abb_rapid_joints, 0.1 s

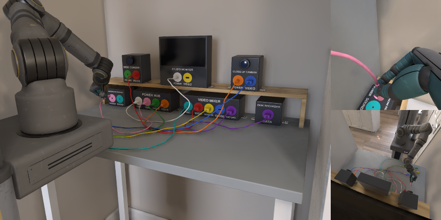R joints -64 56 -52 109 -48 -54 2, 538 243 90, 70 2 -72, -4 100 -2, 0, tips 12 32 105, 14 46 106, 5 38 56. Torso joints 580. Base. Camera -371 -559 363, 84 46 -28, 48 -88 -3
MoveAbsJ [-64.4,56.5,-52.3,108.7,-47.6,-54.1,2.1], vmax, fine, tool0;
g_MoveTo 0.0;
Set_thumb [11.5,31.9,105.4];
Set_index [14.1,45.9,106.3];
Set_middle [5.4,37.5,55.5];
Set_torso [580.0];
Set_base [0.0,0.0,0.0];

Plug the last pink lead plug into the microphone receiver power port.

MoveAbsJ [-61.7,63.6,-47.6,92.8,-44.6,-42.1,10.3], vmax, fine, tool0;
Set_thumb [13.2,42.9,101.8];
Set_index [15.4,35.4,102.7];
Set_middle [5.5,37.7,54.7];
Set_base [-0.1,-0.1,0.0];
